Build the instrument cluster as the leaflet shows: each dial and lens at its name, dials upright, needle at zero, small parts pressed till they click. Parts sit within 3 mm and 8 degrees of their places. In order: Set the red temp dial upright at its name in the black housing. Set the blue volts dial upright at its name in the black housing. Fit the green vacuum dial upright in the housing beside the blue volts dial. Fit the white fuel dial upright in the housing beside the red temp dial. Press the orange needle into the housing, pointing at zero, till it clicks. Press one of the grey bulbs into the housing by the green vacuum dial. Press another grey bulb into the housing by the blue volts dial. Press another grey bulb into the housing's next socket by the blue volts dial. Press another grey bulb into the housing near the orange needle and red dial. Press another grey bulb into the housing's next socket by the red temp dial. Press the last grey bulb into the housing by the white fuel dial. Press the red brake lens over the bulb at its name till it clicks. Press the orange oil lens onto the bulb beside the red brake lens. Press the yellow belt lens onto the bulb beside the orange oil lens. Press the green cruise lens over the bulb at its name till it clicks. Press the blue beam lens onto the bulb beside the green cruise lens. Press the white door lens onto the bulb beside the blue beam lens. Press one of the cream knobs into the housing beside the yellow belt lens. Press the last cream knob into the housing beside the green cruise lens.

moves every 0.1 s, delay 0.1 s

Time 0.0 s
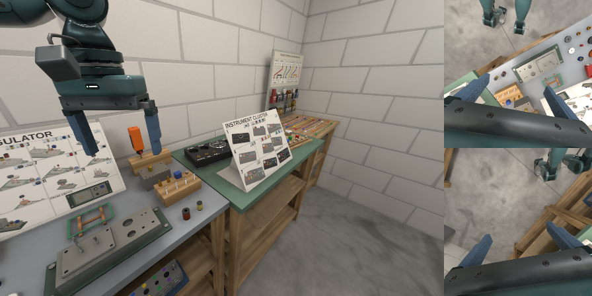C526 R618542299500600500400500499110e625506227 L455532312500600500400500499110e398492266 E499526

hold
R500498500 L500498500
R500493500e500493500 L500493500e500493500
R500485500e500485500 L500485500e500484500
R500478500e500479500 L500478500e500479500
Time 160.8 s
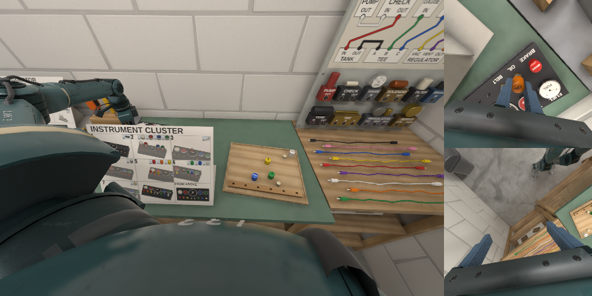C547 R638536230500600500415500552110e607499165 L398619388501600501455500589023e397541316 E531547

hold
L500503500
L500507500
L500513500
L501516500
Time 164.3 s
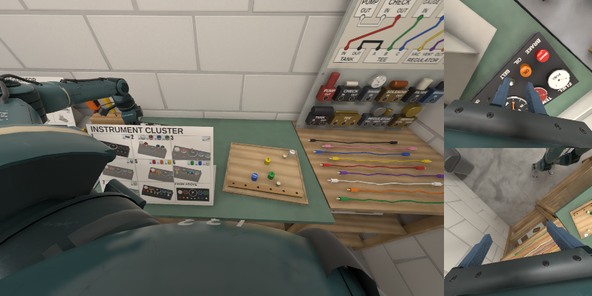C547 R638536230500600500415500552110e607499165 L407618387501600501468500595034e396540315 E531547

L554497489500525500500
L554498490499526500500
L554499490499526499500
L553499490500525499500e513497514
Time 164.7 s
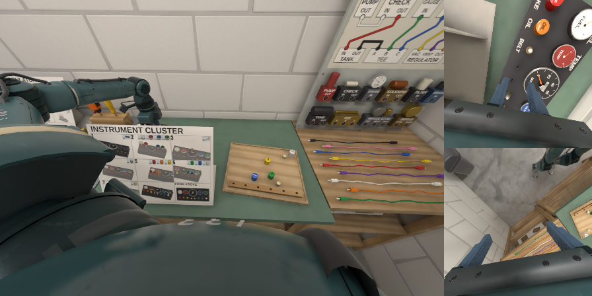C547 R638536230500600500415500552110e607499165 L429616382501600500505500600036e398540317 E531547

L553499489500525500500e516497516
L553499490500525500500e519498517
L552501490499525500500e522500518
L553500490499525499500e524499518
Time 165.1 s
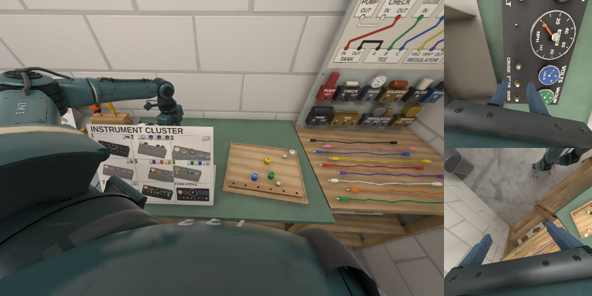C547 R638536230500600500415500552110e607499165 L452615378500600500541500591036e405539323 E531547

L554501489500525499500
L553501490500525500500
L553502490500525500500
L553502490500525499500
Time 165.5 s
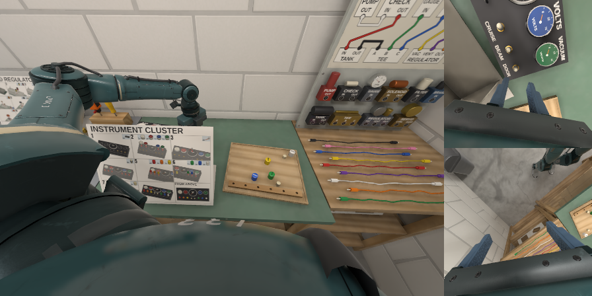C547 R638535230500600500415500552110e607499165 L475615374500600500572500570036e416539332 E531547

L553502490500525499500e538499516
L553502490500525500500
L553502490500525500500
L553504489500525500500
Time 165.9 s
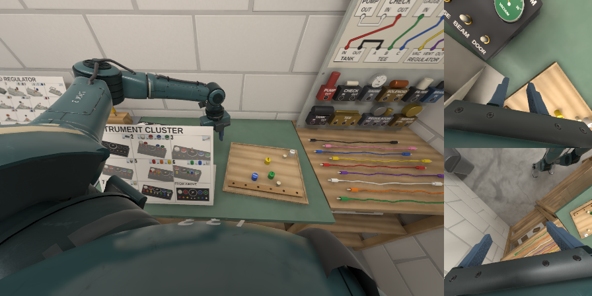C547 R638535230500600500415500552110e607499165 L497616369500600499592500539036e432539338 E531547

L553504490500525499500
L552505490500525500500
L552506490500525500500e548504500
L552508490500525499500
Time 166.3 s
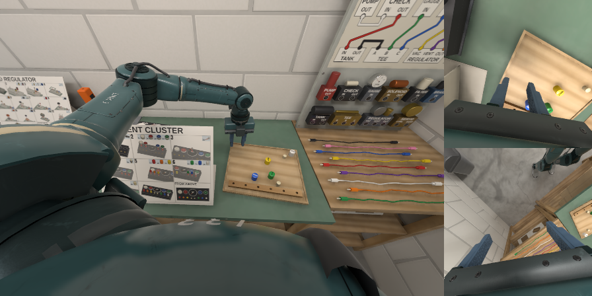C547 R638535230500600500415500552110e607499165 L520618365500600499600500502036e452542341 E531547

L553510490500525499500
L549512491500524500500
L545515491501523500500
L535518493501520499500
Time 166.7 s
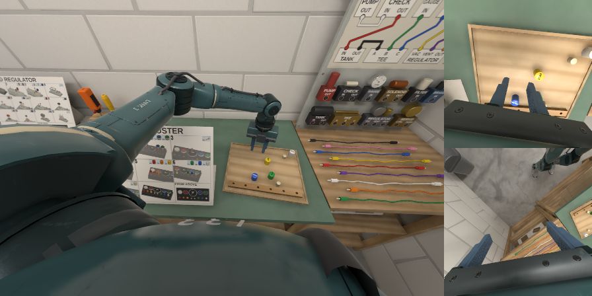C547 R638536230500600500415500552110e607499165 L542622361499600498594500466036e474547338 E531547

L524520495500516499500
L512516498500510500500
L505508499
hold
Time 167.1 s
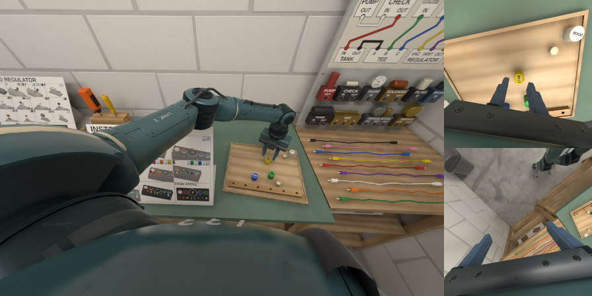C547 R638536230500600500415500552110e607499165 L553630358499600498583500445036e487553333 E531547

L499500501
hold
hold
L501508501501501499500
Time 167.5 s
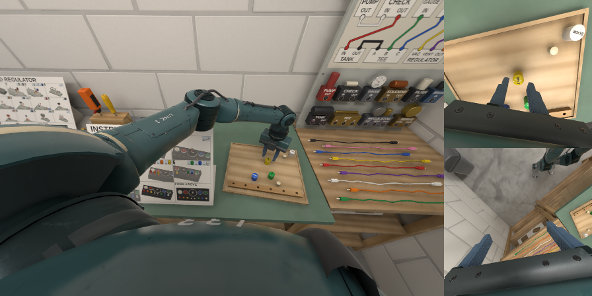C547 R638536230500600500415500552110e607499165 L553630359499600499583500444036e487553332 E531547

L501515501
L500516500501500499500
L500512500
L500507500
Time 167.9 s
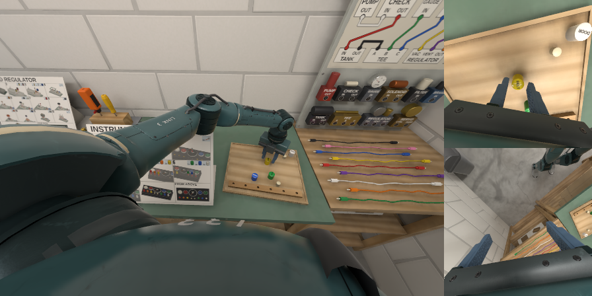C547 R638536230500600500415500552110e607499165 L553635359500600500583500444036e487556331 E531547

hold
hold
L500500500500500500463
hold
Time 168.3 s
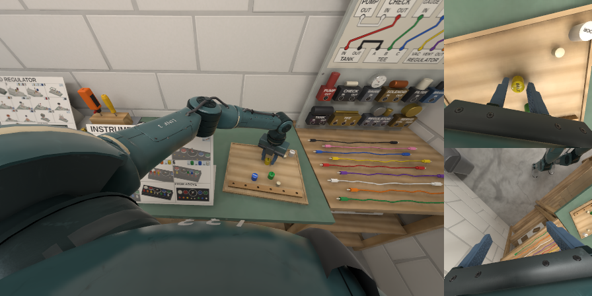C547 R638536230500600500415500552110e607499165 L553637359501600500583500444036e488557331 E531547

hold
hold
L500498500
L500488500e498489504
